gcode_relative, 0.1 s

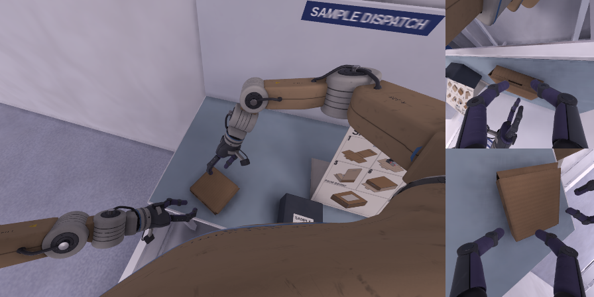R 354 -96 69, -10 35 -93, -26 90 36, 54, tips 0 -35 146, 0 35 147. L 261 43 45, 16 -72 -67, 77 52 -38, 36, tips 0 27 146, 0 -26 146. Base. Head -18 57. Camera 83 -21 644, 51 -17 -84, -31 -95 0

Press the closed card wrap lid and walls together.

T1 G91 G1 X0.0 Y0.0 Z0.0 A0.0 B0.0 C0.0 S53.9
T2 G91 G1 X0.0 Y0.0 Z0.0 A0.0 B0.0 C0.0 S36.7
